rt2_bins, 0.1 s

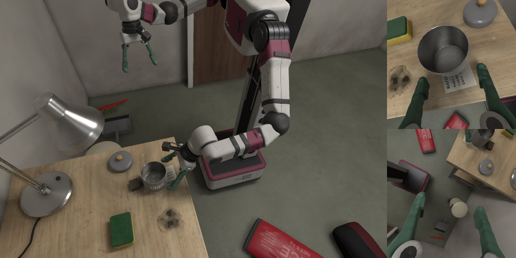R 508 86 1137, -1 28 -96, 98 20 5, 100. L 489 434 917, 60 -1 -80, 0 -100 1, 100. Camera 523 856 1690, -18 -60 -78, -96 27 1

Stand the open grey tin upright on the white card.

0 128 128 128 128 128 128 0 137 128 127 128 128 128 0
